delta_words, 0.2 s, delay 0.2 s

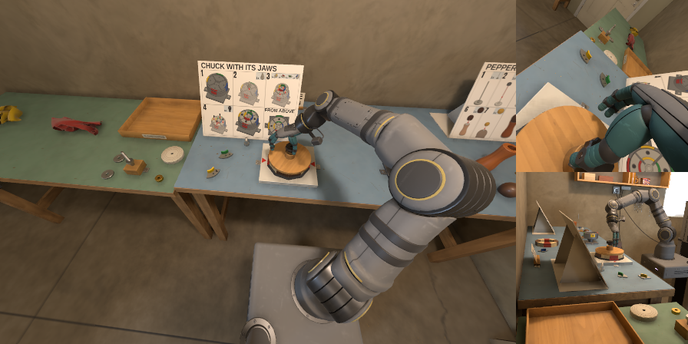R 88 476 452, -1 100 0, -96 -1 28, 66, tips 16 -3 104, 18 75 105, 3 75 105. Base. Camera 1430, 0 81 59, 100 0 0

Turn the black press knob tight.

R left 17 away 26 ccw 3 close 12t496512501i500500500m500500500 B500500500
